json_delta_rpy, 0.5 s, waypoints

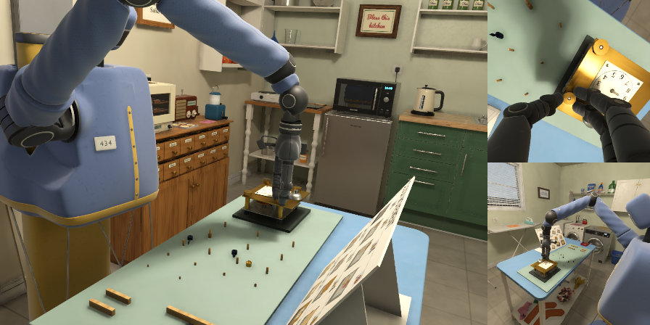R 671 142 105, -1 0 -100, -56 83 0, 16, tips 0 -21 177, 15 18 178, -15 18 178. Base. Camera 1141 -782 472, -53 81 -26, 82 57 8

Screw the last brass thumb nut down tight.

{"arm": {"position": {"x": -1.0, "y": -0.6, "z": -0.8}, "rotation": {"roll": 0.1, "pitch": -0.3, "yaw": -56.3}, "grip": 0.00, "thumb": {"thumb_x": 0.0, "thumb_y": 14.0, "thumb_z": -4.7}, "index": {"index_x": 0.0, "index_y": -10.2, "index_z": -2.9}, "middle": {"middle_x": 0.0, "middle_y": -11.1, "middle_z": -3.5}}, "base": {"forward": -0.1, "left": 0.0, "turn_left": 0.0}}
